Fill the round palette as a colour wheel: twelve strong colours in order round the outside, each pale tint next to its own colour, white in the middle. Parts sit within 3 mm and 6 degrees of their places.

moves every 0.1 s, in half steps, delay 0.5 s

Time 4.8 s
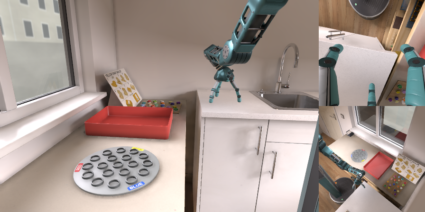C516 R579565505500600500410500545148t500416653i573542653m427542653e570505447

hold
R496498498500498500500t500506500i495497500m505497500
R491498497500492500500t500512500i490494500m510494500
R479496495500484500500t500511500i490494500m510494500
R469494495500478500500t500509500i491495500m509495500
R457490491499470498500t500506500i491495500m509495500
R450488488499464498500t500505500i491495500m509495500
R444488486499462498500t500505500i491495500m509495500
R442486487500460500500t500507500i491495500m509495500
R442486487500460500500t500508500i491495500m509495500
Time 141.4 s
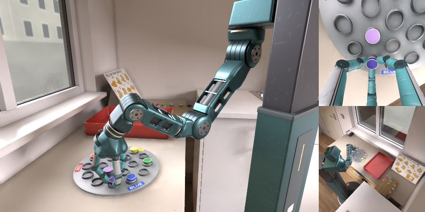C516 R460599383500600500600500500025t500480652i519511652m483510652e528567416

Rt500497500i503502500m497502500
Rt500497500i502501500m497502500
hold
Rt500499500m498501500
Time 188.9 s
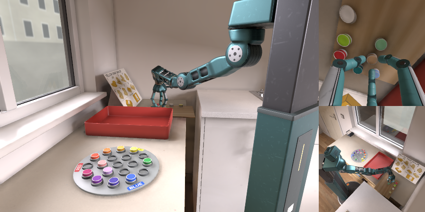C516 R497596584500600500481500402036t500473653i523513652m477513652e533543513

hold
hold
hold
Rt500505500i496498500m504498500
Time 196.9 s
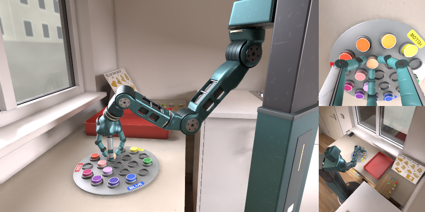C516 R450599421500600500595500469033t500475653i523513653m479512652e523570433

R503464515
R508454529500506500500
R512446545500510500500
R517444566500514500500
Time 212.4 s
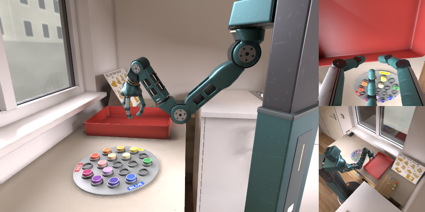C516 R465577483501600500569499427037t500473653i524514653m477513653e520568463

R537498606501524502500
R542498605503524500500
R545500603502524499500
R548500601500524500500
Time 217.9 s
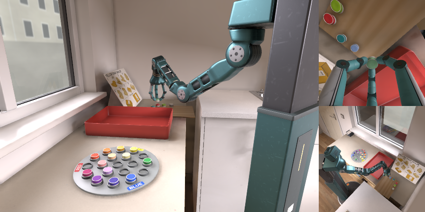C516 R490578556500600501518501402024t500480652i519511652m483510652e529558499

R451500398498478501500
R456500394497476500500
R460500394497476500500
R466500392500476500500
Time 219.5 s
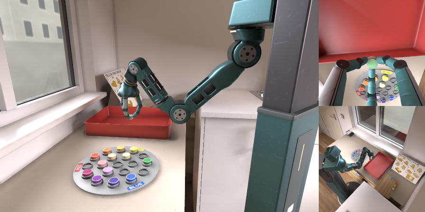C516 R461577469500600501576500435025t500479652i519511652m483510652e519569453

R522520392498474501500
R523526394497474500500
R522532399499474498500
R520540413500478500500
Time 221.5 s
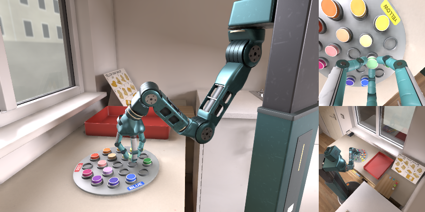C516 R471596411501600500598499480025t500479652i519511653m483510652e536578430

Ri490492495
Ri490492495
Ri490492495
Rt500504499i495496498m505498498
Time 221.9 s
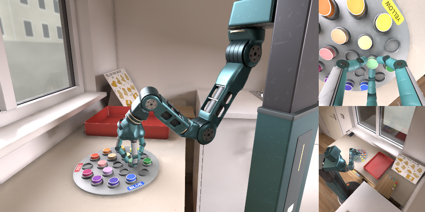C516 R471599411501600500598500480025t500479652i519511653m483510652e537579431

Rt500499500i499500500m501500500
R500498500i501500500m499500500
Rt500499500i501501500m499501500
Rt500498500i502501500m498501500
Rt500497500i502501500m498501500
Rt500496500i503502500m496502500
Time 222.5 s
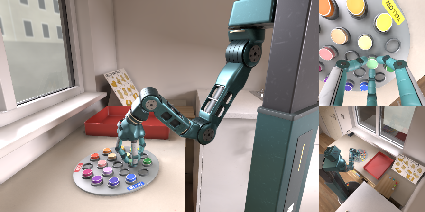C516 R471599411500600500598500480026t500479653i519511653m482510652e537579431

Rm496502500
hold
hold
R500496500
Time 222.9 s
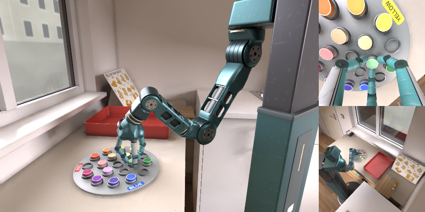C516 R471599411500600500598500480031t500476653i521512653m480511653e537579430

R501488502
R499474508
R496464515500504500500
R492456530500508500500
R489450547500512500500
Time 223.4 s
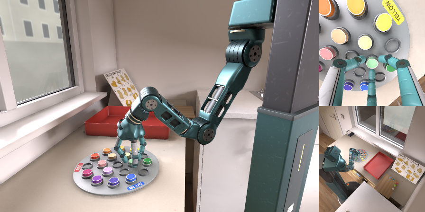C516 R471599411500600500598500480037t500473653i524514653m477513653e537579430

R485448569500516500500
R480450587500522500500
R478456601500524500500
R477464606500526500500
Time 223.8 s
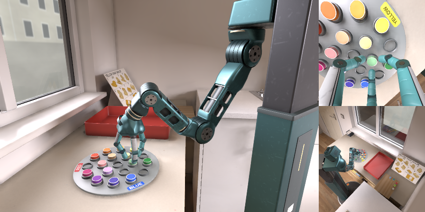C516 R471594413500600500598500478038t500473653i524514653m477514653e534577430

R478472608502526499500
R481480609502526499500
R483486609501526502500
R486492612501526502500
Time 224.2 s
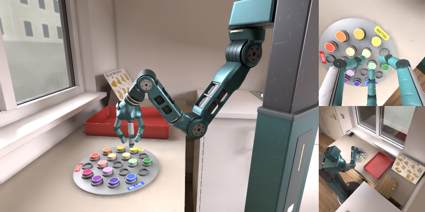C516 R467583427500600500594500466038t500473653i524514653m477514653e526573436

R487496614501526502500
R490498612502526499500
R495500611502526499500
R497500612500526500500
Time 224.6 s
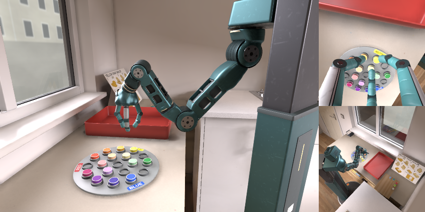C516 R463578450500600500586499449038t500473653i524514653m477514653e520570446

R501500614501524502500
R504500614501524502500
R509498611503522500500
R513498610502522499500
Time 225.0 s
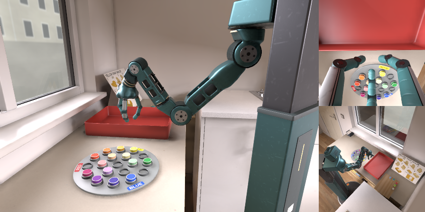C516 R460577473500600500575499434038t500473653i524514653m477514653e518567458

R517500612500522500500
R521500610501522502500
R525500609501522502500
R528498610501522502500
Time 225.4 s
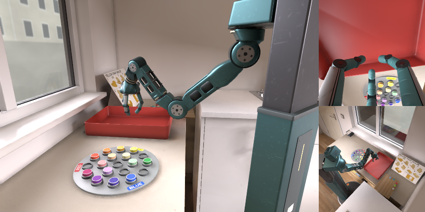C516 R461577496500600500563500422038t500473653i524514653m477514653e518564470

R531500608500522500500
R534500608502522499500
R536500607502520499500
R537498606503520500500
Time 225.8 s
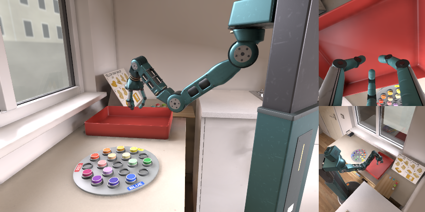C516 R464577519500600500550500413038t500473653i524514653m477514653e519560482

R540502603501520502500
R542512602501518502500
R541526598500516500500
R536542590502516499500
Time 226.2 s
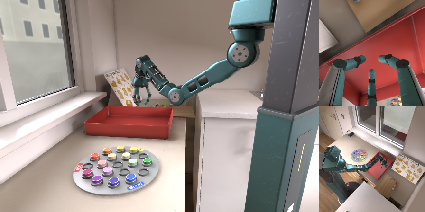C516 R471577541500600499536499407038t500473653i524514653m477514653e522555493

R530552574503512500500
R521558551503508500500
R512554528501504502500
R506542513
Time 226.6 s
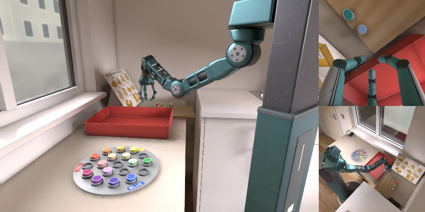C516 R479579562500600499523499403038t500473653i524514653m477514653e526548504

R501526504
hold
hold
hold
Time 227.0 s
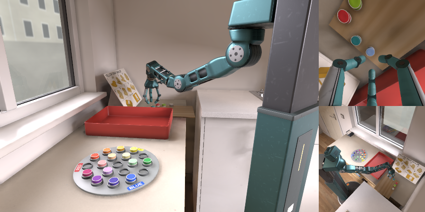C516 R484589576500600500515500401038t500473653i524514653m477514653e529545509

R502510499
R502520499
R502524499
R501520502
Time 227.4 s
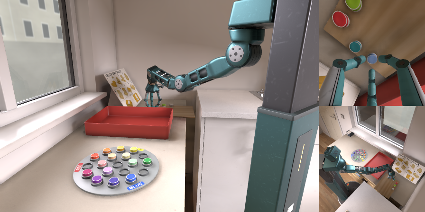C516 R485594577500600500515500401038t500473653i524514653m477514653e529545509

R501514502
R500508500
R500504500
hold
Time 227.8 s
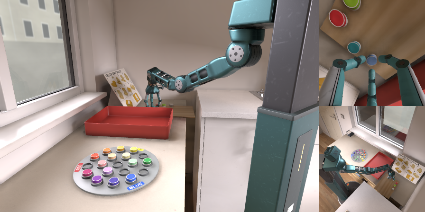C516 R485597577500600500515500401038t500473653i524514653m477514653e530546509

hold
hold
Rt500506500i494497500m505497500
hold
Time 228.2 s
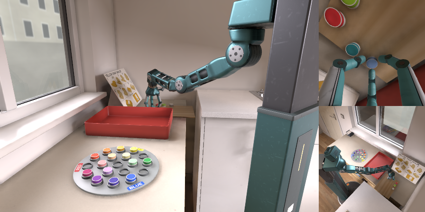C516 R485599577500600500515500401038t500473653i524514653m477514653e530547509

Rt500506500i494497500m505497500
Rt500506499i494496499m505497499
Rt500502499i497498498m502499499
Rt500506498i492495496m507496497
Rt500510496i487492493m512493494
Rt500512494i484491492m515491492
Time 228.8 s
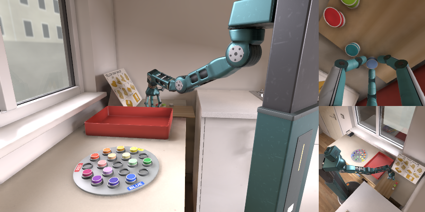C516 R485599577500600500515500401028t500478653i520511653m480511653e530547509

R500494500
R499486498t500511495m514492493
R498472497
R497460492
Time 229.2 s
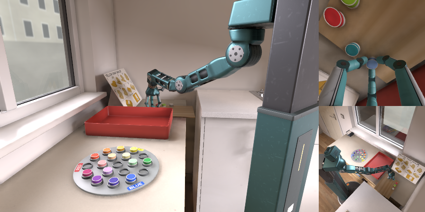C516 R485599577500600500515500401025t500480653i518511653m482511653e530547509

R493448483
R487438468500496500500
R481434448500492500500
R474436428499490498500
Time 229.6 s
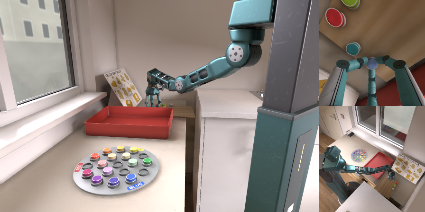C516 R485597577500600500515500401024t500480652i518510653m482510652e530547509

R466450409499488498500
R462468400499486498500
R461486395499486498500
R463494394499484498500
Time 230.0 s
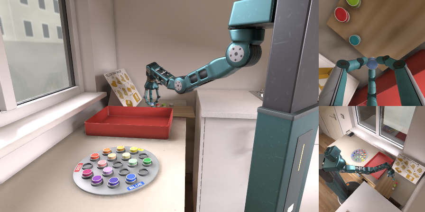C516 R482585571499600501518501402024t500480652i518510653m482510652e528548506

R463500391498484501500
R465502390498484501500
R466500392499482498500
R469500392499482498500
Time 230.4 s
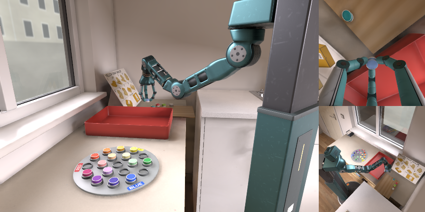C516 R474577548500600501528501404024t500480652i518510653m482510652e523553497

R471500391499482498500
R474500389500480500500
R477500390500480500500
R478500388498480501500
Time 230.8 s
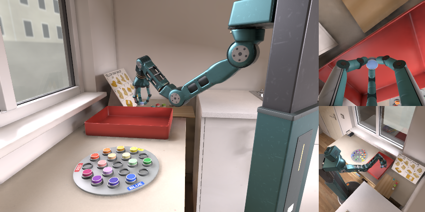C516 R468577529500600501538501407024t500480652i518510653m482510652e520559485

R483500388497480500500
R485500388499480498500
R488500389499480498500
R490500388500478500500
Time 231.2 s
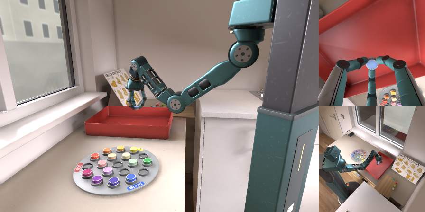C516 R463577506500600501550501414024t500480652i518510653m482510652e518563473

R493500388498478501500
R497500387498478501500
R500500388499478498500
R502500387499478498500
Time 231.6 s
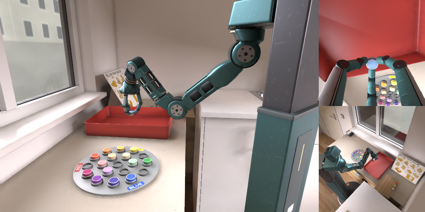C516 R460577483500600501562500422024t500480652i518510653m482510652e517566461

R503502386500478500500
R507504388498478501500
R510506388498476501500
R510510388499476498500
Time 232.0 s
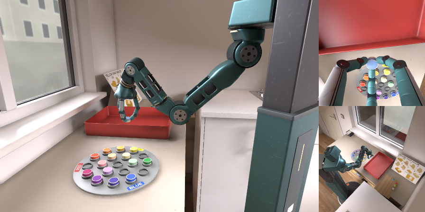C516 R459577460500600501574501432024t500480652i518510653m482510652e518567449

R511516390499478498500
R513520389500478500500
R513526393498478501500
R514532398498480501500
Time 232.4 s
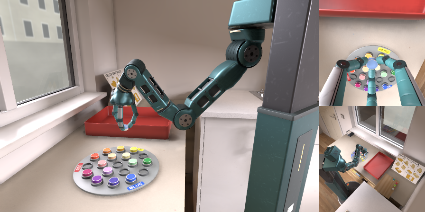C516 R460578437499600500584501445024t500480652i518510653m482510652e520568437

R513540413497484500500
R511544432500488500500
R507542454500492500500
R504534475
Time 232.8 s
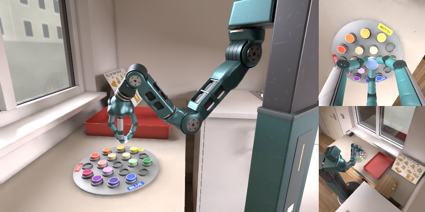C516 R463582414500600501591500459024t500480652i518510653m482510652e524569426

R501522492497498500500
R500510497
hold
hold
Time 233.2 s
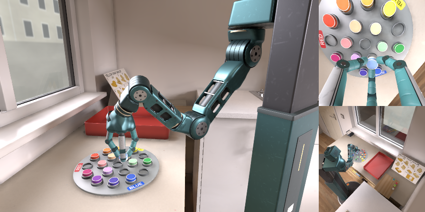C516 R465591399500600501595500468024t500480652i518510653m482510652e529570421

R501510502
R501522504
R501526504
R500522503501500502500
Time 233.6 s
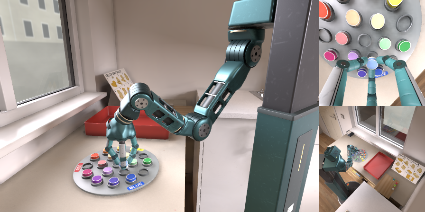C516 R465594398500600500595500469024t500480652i518510653m482510652e530571421

R500516500
R502510499
hold
hold
R500502500
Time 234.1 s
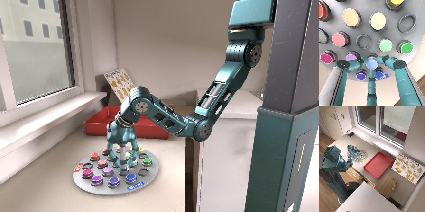C516 R465597399500600500595500469024t500480652i518510653m482510652e531573422

hold
Rt500505498i492496497m507496497
Rt500501500i499500500m500500501
R500500500t500499500i501500500m499500500
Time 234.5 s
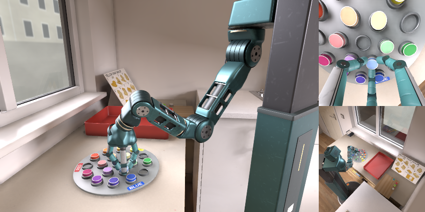C516 R465599398500600500595500468024t500480652i518510653m482510652e532573423

Rt500499500i501501500m498501500
Rt500498499i501501499m498501499
Rt500497499i502501499m498501499
Rt500495500i504502499m496502500
hold
Ri502501500
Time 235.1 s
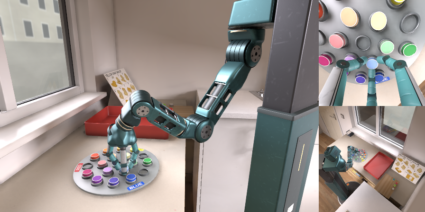C516 R465599399500600500595500468028t500478653i520511653m481511653e532573423

hold
R498496501
R500486503
R500474507
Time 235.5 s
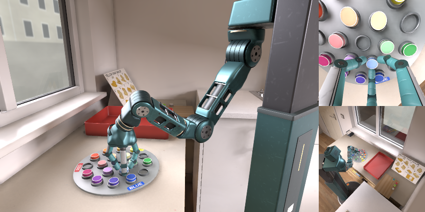C516 R465599398500600500595500469034t500474652i522513652m478513652e532573423

R499464516500502500500
R497456531500504500500
R495450549500508500500
R494448572500510500500
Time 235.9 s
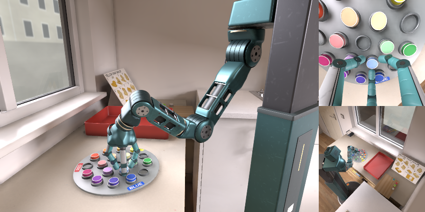C516 R465598399500600500595500469038t500473652i523514652m476514652e531573422

R492448593500514500500
R489456607502516499500
R490464615502518499500
R491474616500520500500
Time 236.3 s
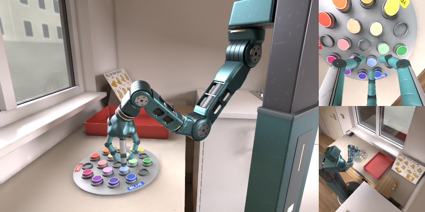C516 R465590404499600500594501466038t500473652i523514652m476514652e528571424

R495480618500520500500
R496486620500520500500
R497492619502520499500
R499498620502520499500
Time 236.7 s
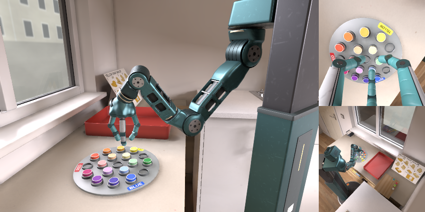C516 R463580425500600500590501456038t500473652i523514652m476514652e523570432

R500500619500520500500
R505500619500520500500
R507498619500520500500
R510498620502520499500
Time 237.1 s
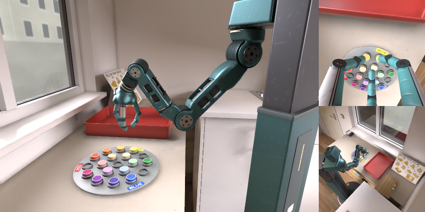C516 R462577449500600500583500444038t500473652i523514652m476514652e520569444

R514500617503520500500
R518500617501518502500
R522500619501518502500
R526500618500518500500
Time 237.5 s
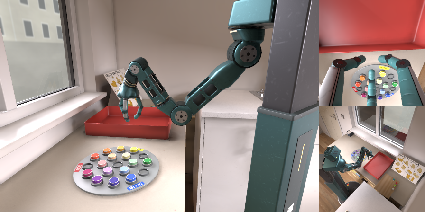C516 R462577474500600500574500432038t500473652i523514652m476514652e519568457

R530500616502518499500
R533498614502518499500
R536498611501518502500
R540500613501516502500
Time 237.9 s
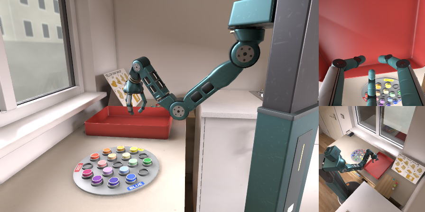C516 R465577498500600500564500423038t500473652i523514652m476514652e520567470

R545500613500516500500
R548498611500516500500
R551500608503516500500
R553500607503514500500
